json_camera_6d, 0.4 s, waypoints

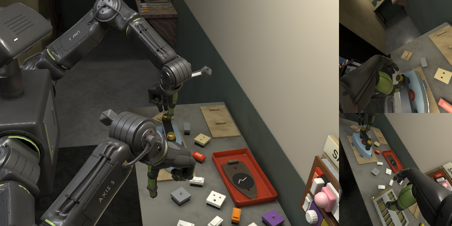R -3 153 806, -3 83 55, 72 -37 59, 68, tips 15 5 125, 24 88 126, 6 88 126, -10 40 66, -21 39 59. L -10 -4 1177, -2 84 55, 38 51 -77, 36, tips 15 -21 124, 24 -73 125, 6 -73 126, -10 -41 66, -21 -39 59. Base. Camera 782, 3 -84 -55
{"right": {"position": [-0.003, 0.153, 0.806], "rotation": [-0.695, -0.412, 0.589, 0.718, -0.367, 0.591], "gripper": 0.068, "thumb": [0.015, 0.005, 0.125], "index": [0.024, 0.088, 0.126], "middle": [0.006, 0.088, 0.126], "ring": [-0.010, 0.040, 0.066], "little": [-0.021, 0.039, 0.059]}, "left": {"position": [-0.010, -0.004, 1.177], "rotation": [0.926, -0.190, 0.325, 0.376, 0.515, -0.771], "gripper": 0.036, "thumb": [0.015, -0.021, 0.124], "index": [0.024, -0.073, 0.125], "middle": [0.006, -0.073, 0.126], "ring": [-0.010, -0.041, 0.066], "little": [-0.021, -0.039, 0.059]}, "base": [0.000, 0.000, 0.000]}

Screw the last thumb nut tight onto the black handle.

{"right": {"position": [-0.003, 0.153, 0.806], "rotation": [-0.695, -0.413, 0.589, 0.718, -0.367, 0.591], "gripper": 0.069, "thumb": [0.015, 0.005, 0.125], "index": [0.024, 0.088, 0.126], "middle": [0.006, 0.089, 0.126], "ring": [-0.010, 0.040, 0.066], "little": [-0.021, 0.039, 0.059]}, "left": {"position": [-0.010, 0.004, 1.183], "rotation": [0.713, -0.372, 0.595, 0.701, 0.408, -0.585], "gripper": 0.037, "thumb": [0.015, -0.020, 0.124], "index": [0.024, -0.073, 0.125], "middle": [0.006, -0.073, 0.126], "ring": [-0.010, -0.041, 0.066], "little": [-0.021, -0.039, 0.058]}, "base": [0.000, 0.000, -0.001]}
